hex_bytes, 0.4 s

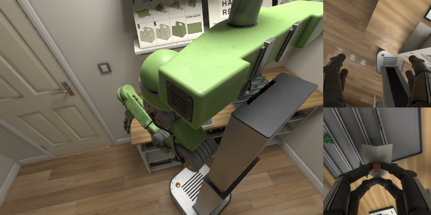R 565 785 915, -8 100 1, -14 0 -99, 8, tips 19 -12 146, 18 13 146, -18 5 145, -18 -6 145. L -224 713 545, 0 100 0, 80 0 60, 126, tips 18 74 147, 18 -74 147, -18 -74 147, -18 74 147. Base. Camera 932, -7 73 68, 100 10 0

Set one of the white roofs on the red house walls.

3DF5BD82A8277F89EBFFF800800800800800800800800800800800800800800800800800800000800800800800800800800800800800800800800800800
